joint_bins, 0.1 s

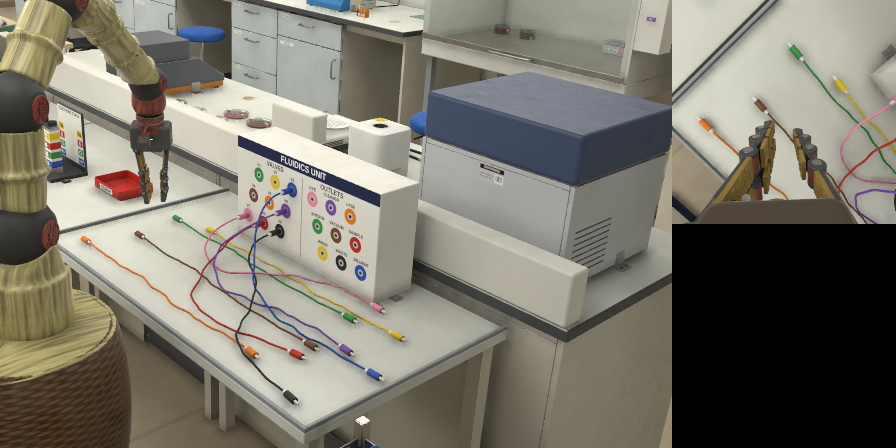R joints -33 4 30 96 1 45 -18, 485 304 135, 7 6 -100, 77 -64 1, 24. Torso joints 131. Base. Camera -499 -1369 889, 63 67 -39, 74 -67 4

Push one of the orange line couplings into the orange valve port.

119 127 130 130 128 126 114 47 128 128 128 128
